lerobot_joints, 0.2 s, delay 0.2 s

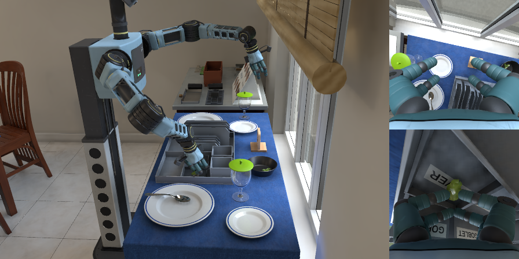R joints 59 49 -110 108 -143 45 135, 382 -147 775, 24 19 -95, -63 78 0, 11, tips 19 -13 108, 19 14 108, -19 5 108, -19 -7 108. L joints 100 34 -101 63 -93 73 -48, 669 258 1095, 34 7 -94, 20 -98 0, 54, tips 19 35 118, 19 -35 118, -19 -35 118, -19 35 118. Torso joints 781. Base. Camera 523 -1453 1591, -11 90 -42, 99 10 -4
{"right_j1.pos": 59.2, "right_j2.pos": 48.9, "right_j3.pos": -110.3, "right_j4.pos": 108.4, "right_j5.pos": -143.2, "right_j6.pos": 44.8, "right_j7.pos": 135.1, "right_grip.pos": 10, "right_thumb_x.pos": 18.8, "right_thumb_y.pos": -13.4, "right_thumb_z.pos": 108.1, "right_index_x.pos": 18.6, "right_index_y.pos": 13.9, "right_index_z.pos": 107.8, "right_middle_x.pos": -18.6, "right_middle_y.pos": 5.4, "right_middle_z.pos": 108.2, "right_ring_x.pos": -18.6, "right_ring_y.pos": -7.0, "right_ring_z.pos": 108.3, "left_j1.pos": 100.1, "left_j2.pos": 33.6, "left_j3.pos": -101.5, "left_j4.pos": 63.2, "left_j5.pos": -93.4, "left_j6.pos": 73.4, "left_j7.pos": -47.9, "left_grip.pos": 48, "left_thumb_x.pos": 18.6, "left_thumb_y.pos": 34.9, "left_thumb_z.pos": 117.6, "left_index_x.pos": 18.6, "left_index_y.pos": -35.3, "left_index_z.pos": 118.1, "left_middle_x.pos": -18.6, "left_middle_y.pos": -35.1, "left_middle_z.pos": 118.0, "left_ring_x.pos": -18.6, "left_ring_y.pos": 34.9, "left_ring_z.pos": 117.8, "t1.pos": 781.4, "forward.pos": 0.0, "left.pos": 0.0, "turn_left.pos": 0.0}

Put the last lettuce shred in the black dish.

{"right_j1.pos": 64.6, "right_j2.pos": 53.2, "right_j3.pos": -109.8, "right_j4.pos": 116.7, "right_j5.pos": -139.0, "right_j6.pos": 49.6, "right_j7.pos": 133.9, "right_grip.pos": 8, "right_thumb_x.pos": 18.8, "right_thumb_y.pos": -12.1, "right_thumb_z.pos": 107.3, "right_index_x.pos": 18.6, "right_index_y.pos": 13.0, "right_index_z.pos": 107.8, "right_middle_x.pos": -18.6, "right_middle_y.pos": 3.4, "right_middle_z.pos": 107.2, "right_ring_x.pos": -18.6, "right_ring_y.pos": -6.0, "right_ring_z.pos": 107.3, "left_j1.pos": 100.0, "left_j2.pos": 33.5, "left_j3.pos": -101.5, "left_j4.pos": 63.2, "left_j5.pos": -93.4, "left_j6.pos": 73.3, "left_j7.pos": -47.9, "left_grip.pos": 49, "left_thumb_x.pos": 18.6, "left_thumb_y.pos": 34.6, "left_thumb_z.pos": 117.3, "left_index_x.pos": 18.6, "left_index_y.pos": -35.7, "left_index_z.pos": 118.3, "left_middle_x.pos": -18.6, "left_middle_y.pos": -35.4, "left_middle_z.pos": 118.0, "left_ring_x.pos": -18.6, "left_ring_y.pos": 34.8, "left_ring_z.pos": 118.1, "t1.pos": 781.8, "forward.pos": 0.0, "left.pos": 0.0, "turn_left.pos": 0.0}
